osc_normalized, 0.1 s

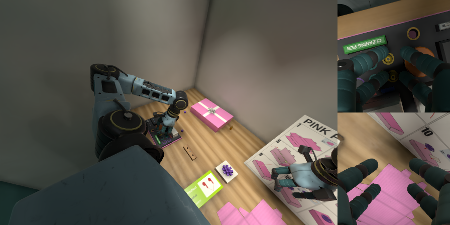R 478 -55 116, 0 0 -100, 65 -76 0, 36, tips 19 -26 131, 19 26 131, -19 26 131, -19 -26 131. L 240 404 42, -42 12 -90, 27 96 0, 13, tips 19 15 131, 19 -14 131, -19 -14 131, -19 15 131. Base. Head 60 46. Camera 94 71 563, 35 60 -72, 86 -51 0

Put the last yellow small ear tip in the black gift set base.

[0.000, 0.000, 0.000, 0.000, 0.000, 0.000, 0.36, 0.000, 0.000, 0.000, 0.000, 0.000, 0.000, 0.000, 0.000, 0.000, 0.000, 0.000, 0.000, 0.035, 0.024, 0.069, -0.009, -0.011, -0.028, 0.76, 0.000, 0.000, 0.000, 0.000, 0.000, 0.000, 0.000, 0.000, 0.000, 0.000, 0.000, 0.000, 0.000, 0.000, 0.000, 0.000, 0.000]
